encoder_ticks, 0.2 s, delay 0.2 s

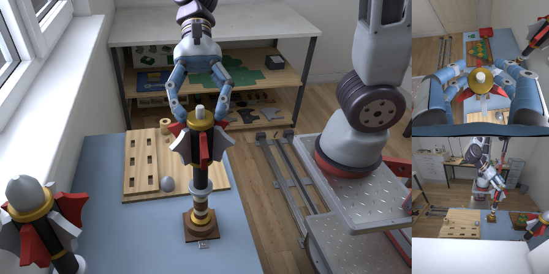R joints 14 7 118 53 74 -33, 725 92 374, 7 77 -63, 100 -10 -1, 51, tips 19 -34 146, 18 33 147, -18 34 147, -18 -34 146. Torso joints 365. Base. Camera 791 545 686, -13 -77 -63, -99 16 1
2207,2132,3396,2650,2893,1674,51,19,-34,146,18,33,147,-18,34,147,-18,-34,146,365,0,0,2048

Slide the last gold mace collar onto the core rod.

2208,2132,3395,2649,2893,1675,58,19,-38,146,18,38,147,-18,37,147,-18,-38,147,364,0,0,2048
